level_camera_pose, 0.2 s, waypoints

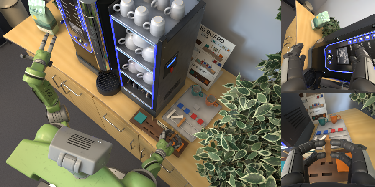R 164 1392 448, 53 36 77, 76 20 -62, 10, tips 18 -13 130, 18 13 131, -18 13 130, -18 -13 130. L -484 1052 785, -9 44 89, 46 -78 43, 126, tips 18 74 147, 18 -74 147, -18 -74 147, -18 74 147. Base. Camera 1493, -1 89 45, 100 2 0
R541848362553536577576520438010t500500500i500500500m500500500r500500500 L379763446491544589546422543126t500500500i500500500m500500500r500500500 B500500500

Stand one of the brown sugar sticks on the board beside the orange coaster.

R541852362554530578576521439000t501513491i500480486m500480486r500520486
